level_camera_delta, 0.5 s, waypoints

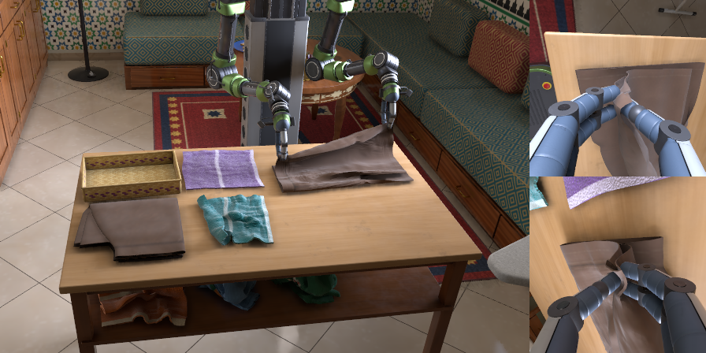R 116 971 1747, 10 86 -49, -9 50 86, 0, tips 0 -5 147, 12 11 147, -12 11 147. L 515 922 1941, 6 96 -28, 10 -28 -95, 0, tips 0 7 147, 12 -6 148, -12 -7 147. Base. Camera 1036, 3 52 85, 100 -5 0

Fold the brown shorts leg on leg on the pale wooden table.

R431500472500511501500t500509496i500493498m500493497 L446500434500510501500t500490496i500509496m500507497 B477524547
